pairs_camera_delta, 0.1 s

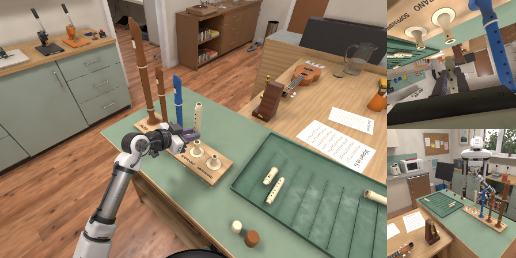R 2 16 686, 74 -12 66, -58 -61 54, 21. Base. Camera 646, 0 -73 -69

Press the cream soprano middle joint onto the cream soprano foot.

position x=+0 y=+1 z=+26 rotation rx=-2.1 ry=+1.1 rz=-3.1 grip=-21 | base forward=+0 left=+0 turn_left=+0.0
